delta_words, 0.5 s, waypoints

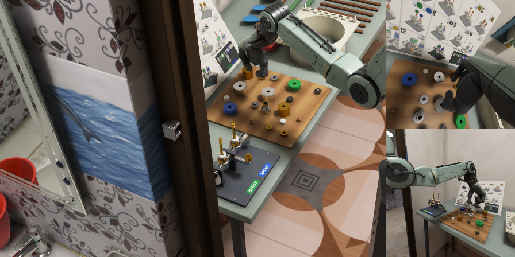R 61 1264 1569, 7 99 -14, -50 16 85, 16, tips 22 31 129, 23 81 130, 8 52 89, -13 48 79. Camera 1347, -7 68 73, 99 10 0

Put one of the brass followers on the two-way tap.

R right 25 down 47 away 74 tipaway 1 cw 5 open 1t500500500i500499500m500500500r500500500
